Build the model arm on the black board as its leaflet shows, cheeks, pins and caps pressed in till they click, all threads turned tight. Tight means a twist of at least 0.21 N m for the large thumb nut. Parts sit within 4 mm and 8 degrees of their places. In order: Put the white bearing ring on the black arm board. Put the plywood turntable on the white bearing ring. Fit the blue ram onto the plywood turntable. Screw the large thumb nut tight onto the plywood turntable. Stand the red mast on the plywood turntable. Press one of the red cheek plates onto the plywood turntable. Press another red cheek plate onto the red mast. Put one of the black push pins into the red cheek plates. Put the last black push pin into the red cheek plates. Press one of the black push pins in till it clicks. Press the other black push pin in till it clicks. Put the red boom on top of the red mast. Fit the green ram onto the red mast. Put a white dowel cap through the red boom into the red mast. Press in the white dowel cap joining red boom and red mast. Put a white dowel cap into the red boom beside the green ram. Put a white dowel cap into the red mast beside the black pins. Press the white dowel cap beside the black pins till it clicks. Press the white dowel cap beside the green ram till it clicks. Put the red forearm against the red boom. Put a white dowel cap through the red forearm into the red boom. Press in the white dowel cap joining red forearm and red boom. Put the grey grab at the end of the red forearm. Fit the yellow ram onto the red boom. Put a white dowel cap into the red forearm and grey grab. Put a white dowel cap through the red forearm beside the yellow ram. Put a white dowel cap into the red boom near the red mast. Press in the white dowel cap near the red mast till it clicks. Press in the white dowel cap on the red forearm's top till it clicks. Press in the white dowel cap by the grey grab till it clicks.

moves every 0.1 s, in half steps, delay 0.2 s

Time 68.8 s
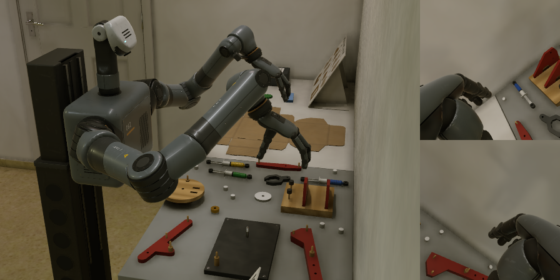C523 R547651570500600500597500476096t517487622i529606624m506607625r482607621e467633513 L550651693499600500403499524096t517513622i529394623m506393625r482393621e475665739

hold
R500496500 L500496500
R500486500e500486500 L500486500e500486500
R500472500e500472500 L500472500e498472499
R498460499e500460500 L498460499e498460499
R498452501e500454500 L498452499e502454501
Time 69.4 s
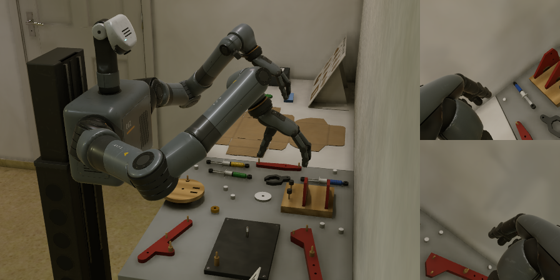C523 R547649570500600500597501476096t517487622i529606624m506607625r482607621e467632513 L550648693499600499403499524096t517513622i529394623m506393625r482393621e476663739

R500446500e501452502 L500446500e506450502
R500456500e502460501 L500456500e504458501
R500464500e500464500 L500464500e500466500
R500464500e500464500 L500464500e500466500
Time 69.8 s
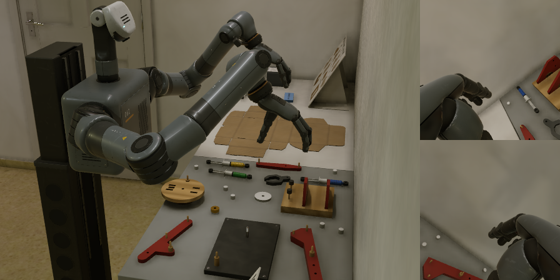C523 R547638570500600500597500476096t517487622i529606624m506607625r482607621e468622513 L550638693499600500403499524096t517513622i529394623m506393625r482393621e476653739

R500464500e500464500 L500464500e500464500
R500468500e500466500 L500466500e498466499
R500464500e500462500 L500462500e498462499
R500458500e500458500 L500460500e498458499
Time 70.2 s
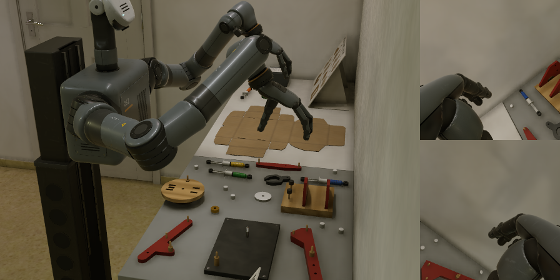C523 R547630570500600500597500476096t517487622i529606623m506607625r482607621e468614513 L550630693499600500403499524096t517513622i529394623m506393625r482393621e476645739

R498454499e500456500 L498456499e500456500
R498456499e500458500 L498456499e500458500
R500460500e498458499 L500460500e498460499
R500472500e499464498 L500472500e494466500
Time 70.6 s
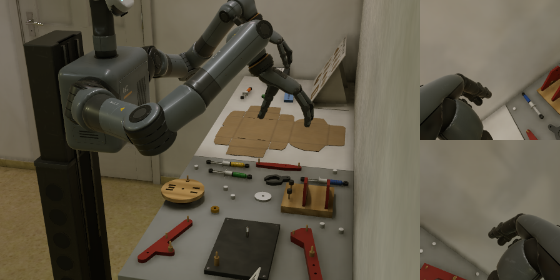C523 R546621570500600500597501476096t517487622i529606623m506607625r482607621e468605513 L550620693499600499403499524096t517513622i529394623m506393625r482393621e476636739

R500486500e497480497 L500486500
hold
hold
hold
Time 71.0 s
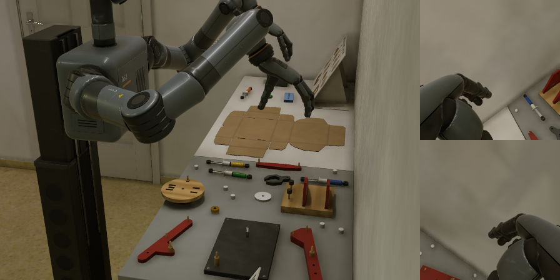C523 R546616570500600500597500476096t517487622i529606623m506607625r482607621e467598513 L550616693499600499403499524096t517513622i529394623m506393625r482393621e475629739

hold
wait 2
R500498500 Lr501508501
Lr503537497
Lr505562472
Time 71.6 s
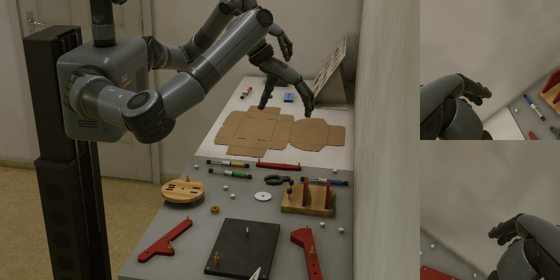C523 R546616570500600500597500476096t517487622i529606623m506607625r482607621e467597513 L550615693499600499403499524096t517513622i529394623m506393625r482393621e475629739

Lr504555453
Lr502528452
Lr500506472
Lr500500490
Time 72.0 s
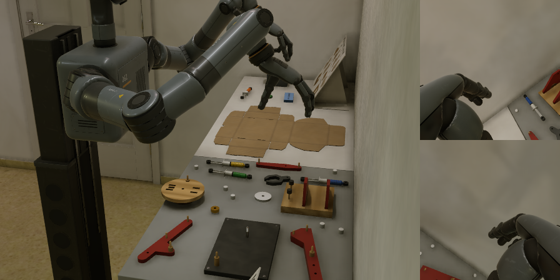C523 R547615570500600500597500476096t517487622i529606623m506607625r482607621e467597513 L550615693499600499403499524096t517513622i529394623m506393625r487458586e475629739

Lr500500496
hold
Rr501492501
Rr503463497
Rr505438472
